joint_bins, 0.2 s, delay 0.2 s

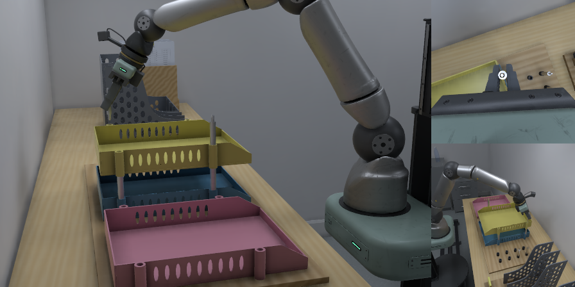R joints 18 24 -9 84 15 43 -20, 645 -255 218, 50 -12 -86, -24 -97 0, 12. Torso joints 362. Camera 683 1134 468, -21 -94 -25, -97 22 -1

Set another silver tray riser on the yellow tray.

128 128 128 128 128 128 128 0 128
